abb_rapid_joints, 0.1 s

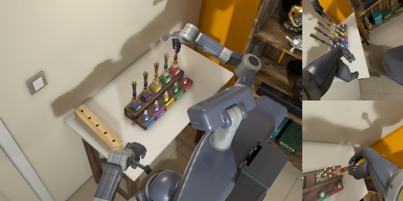R joints 68 88 -69 86 55 -88 52, 540 -462 241, 2 -2 -100, 76 -65 3, 12, tips 15 33 124, 23 59 125, 6 60 125, -10 42 56, -22 42 51. L joints 66 91 -93 132 95 -51 -12, 306 96 141, 1 -1 -100, -26 97 -1, 40, tips 15 -19 124, 24 -74 126, 6 -74 125, -10 -40 66, -21 -39 59. Torso joints 536. Base. Camera -114 533 1382, 38 -46 -80, -76 -65 1
T_ROB_R: MoveAbsJ [68.2,88.0,-68.9,86.0,54.7,-87.5,51.9], vmax, fine, tool0;
T_ROB_R: g_MoveTo 11.8;
T_ROB_R: Set_thumb [14.5,32.5,123.9];
T_ROB_R: Set_index [23.4,59.0,125.1];
T_ROB_R: Set_middle [6.3,59.7,124.7];
T_ROB_R: Set_ring [-10.5,42.5,56.0];
T_ROB_R: Set_little [-22.0,41.5,51.2];
T_ROB_L: MoveAbsJ [66.4,90.5,-92.7,132.0,95.5,-50.7,-12.1], vmax, fine, tool0;
T_ROB_L: g_MoveTo 39.8;
T_ROB_L: Set_thumb [14.6,-19.4,123.9];
T_ROB_L: Set_index [23.6,-74.2,125.5];
T_ROB_L: Set_middle [5.8,-74.0,125.0];
T_ROB_L: Set_ring [-9.9,-40.4,66.0];
T_ROB_L: Set_little [-21.1,-38.7,59.3];
Set_torso [535.7];
Set_base [0.0,0.0,0.0];

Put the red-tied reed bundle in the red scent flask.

T_ROB_R: MoveAbsJ [68.2,87.8,-69.0,85.9,54.5,-87.4,51.9], vmax, fine, tool0;
T_ROB_R: g_MoveTo 0.0;
T_ROB_R: Set_thumb [15.5,43.5,120.9];
T_ROB_R: Set_index [22.4,54.0,124.1];
T_ROB_R: Set_middle [6.3,54.7,122.7];
T_ROB_R: Set_ring [-10.7,42.8,55.6];
T_ROB_R: Set_little [-21.3,40.7,52.0];
T_ROB_L: MoveAbsJ [66.4,90.5,-92.8,132.0,95.4,-50.7,-12.1], vmax, fine, tool0;
T_ROB_L: g_MoveTo 39.7;
T_ROB_L: Set_thumb [14.8,-19.4,123.9];
T_ROB_L: Set_middle [5.8,-73.9,125.0];
T_ROB_L: Set_ring [-10.0,-40.5,66.2];
T_ROB_L: Set_little [-20.9,-38.8,58.9];
